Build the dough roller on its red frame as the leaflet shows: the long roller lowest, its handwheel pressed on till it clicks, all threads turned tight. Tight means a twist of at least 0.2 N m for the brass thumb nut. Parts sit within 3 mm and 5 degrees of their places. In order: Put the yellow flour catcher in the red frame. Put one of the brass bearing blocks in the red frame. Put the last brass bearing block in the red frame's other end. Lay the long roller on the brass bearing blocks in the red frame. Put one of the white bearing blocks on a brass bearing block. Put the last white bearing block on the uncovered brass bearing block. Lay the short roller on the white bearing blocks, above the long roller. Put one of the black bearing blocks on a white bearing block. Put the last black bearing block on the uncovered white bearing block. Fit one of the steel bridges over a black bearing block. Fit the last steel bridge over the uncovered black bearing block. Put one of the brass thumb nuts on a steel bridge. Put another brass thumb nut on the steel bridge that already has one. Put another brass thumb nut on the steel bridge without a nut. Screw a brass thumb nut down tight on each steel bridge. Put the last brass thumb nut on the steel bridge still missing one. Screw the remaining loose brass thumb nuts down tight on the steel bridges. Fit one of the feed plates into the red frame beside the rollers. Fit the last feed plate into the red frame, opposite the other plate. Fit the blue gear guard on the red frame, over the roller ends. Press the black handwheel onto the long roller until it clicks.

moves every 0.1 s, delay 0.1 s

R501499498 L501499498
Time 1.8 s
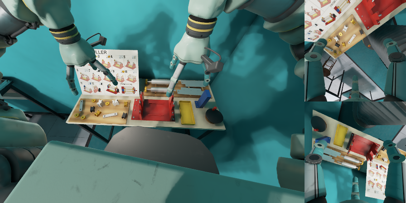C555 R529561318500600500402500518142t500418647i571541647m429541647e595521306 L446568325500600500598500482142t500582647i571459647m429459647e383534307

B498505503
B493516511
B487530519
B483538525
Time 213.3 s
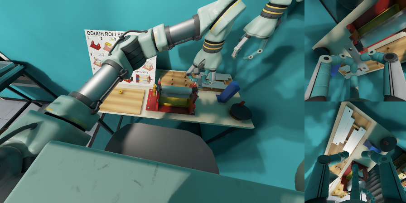C555 R607567366500600500488500401037t500474647i523513646m477513647e607512294 L558581335513599497402514517012t500521633i506492629m493492629e483545331

L500513499
L499508498
hold
L498500499t500490495i496507495m504507496
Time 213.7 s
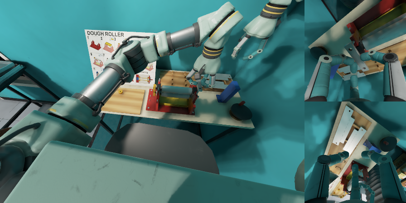C556 R607567366500600500488500401037t500474647i523513646m477513647e607512294 L559585335513599498402514514012t500521633i506492629m493492629e484548330

hold
hold
hold
hold
hold
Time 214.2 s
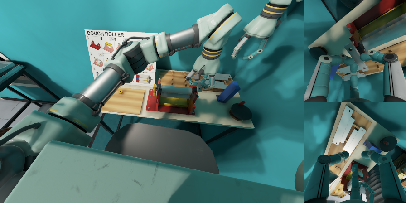C556 R607567366500600500488500401037t500474647i523513646m477513647e607512294 L559586335513599498402514515012t500521633i507492629m494492629e484549330

R498499498
R497499498 L498498499
hold
R497499498
L498498499
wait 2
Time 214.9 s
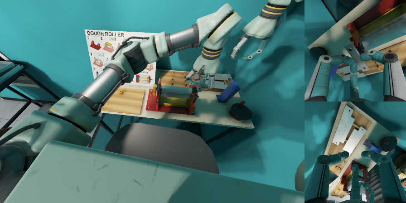C556 R606567365500600500488500401037t500474647i523513646m477513647e607512294 L558586335513599498402514515012t500521633i507492629m494492629e484549331

L498500499
L498502498
L498504498
L498506498
L498506499
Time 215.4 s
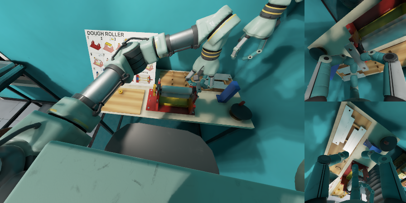C556 R606567365500600500488500401037t500474647i523513646m477513647e607512294 L558587334513599498402514514012t500521633i507492629m494492629e483549331

L499506499
L499506499
L499506499
L499506498
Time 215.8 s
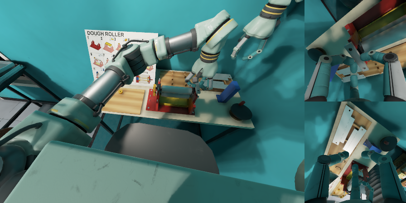C556 R606567365500600500488500401037t500474647i523513646m477513647e607512294 L558589335513599498402514514012t500521633i507492629m494492629e483551331

L498506499
L498506498
L498506499e498502500
L499504499e499500500
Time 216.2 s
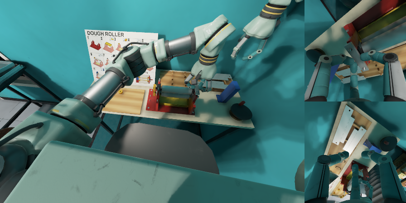C556 R606567365500600500488500401037t500474647i523513646m477513647e607512294 L558591334513599498402514515012t500521633i507492629m494492629e483553331

L499502499e499499500
Le500499500
hold
hold
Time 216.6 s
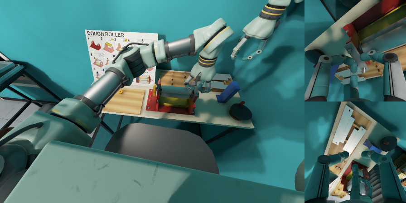C556 R606567365500600500488500401037t500474647i523513646m477513647e607513294 L558593334513599498402514514012t500521633i507492629m494492629e483553331

hold
hold
Lt500494497i498504498m502504498
Lt500499500i500501500m500501500
Lt500501500i501499500m499499500
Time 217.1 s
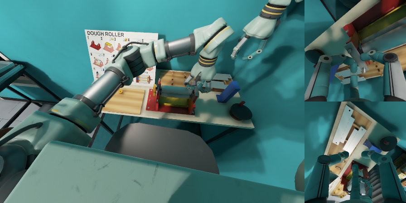C556 R606567365500600500488500401037t500474647i523513646m477513647e607512294 L558593334513599498402514515012t500521633i507492629m494492630e482553331

Lt500503500i503499500m497499500
Lt500504500i504498500m497498500
Lt500507500i509496501m490495501
Lt500504500i511496502m489496502
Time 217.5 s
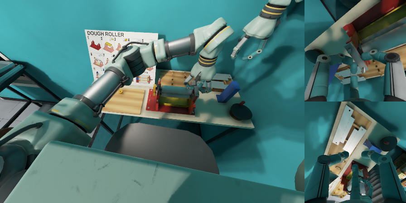C555 R606567365500600500488500401037t500474647i523513646m477513647e607512294 L558593334513599498402514514019t500525633i510490629m490490630e482553331

L498497499i510498503m490497502
L497488499m494499502
L494478500t500505502i504500501m496500501
L479473502500499500500t500501500i498502498m502503498
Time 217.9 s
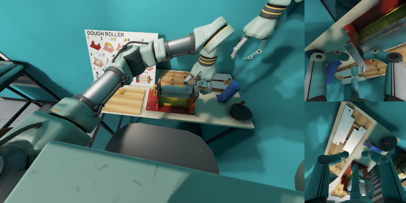C556 R606567365500600500488500401037t500474647i523513646m477513647e607512294 L558591334513599498402514514036t500529633i521487632m479487632e482552331

L461476504500497501500i502499500m498500500
L440483507500495501500t500497499
L426489508500495502500
L418493509499494502500t500498500
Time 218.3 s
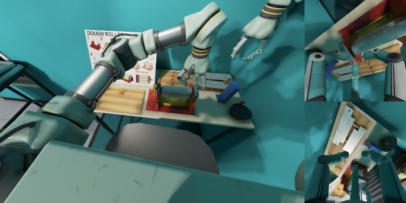C555 R606567365500600500488500401037t500474647i523513646m477513647e607512294 L546585336513599498401513511037t500529633i522487632m478487632e474548334

L416496509499494503500
L416497510499494503500
L416497509499494503500
L415496509499495503500
